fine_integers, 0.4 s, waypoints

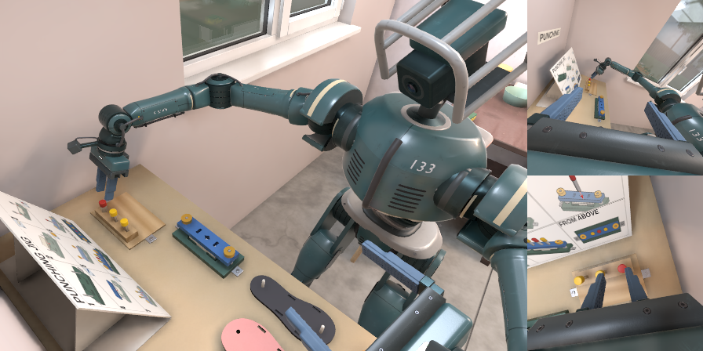R 538 -537 107, 34 3 -94, 7 -100 -1, 35. L 497 122 444, -13 -98 -18, -96 8 27, 110. Base. Camera 722 197 782, -56 -51 -66, -73 68 9
53779,-53728,10689,-30694,-1070,-5447,3502,49701,12243,44357,13793,-11954,8398,11000,0,0,0

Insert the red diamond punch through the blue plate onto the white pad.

54484,-55067,10315,-30517,-2051,-5825,3502,49712,12257,44352,13789,-11954,8395,11000,6,-5,-1
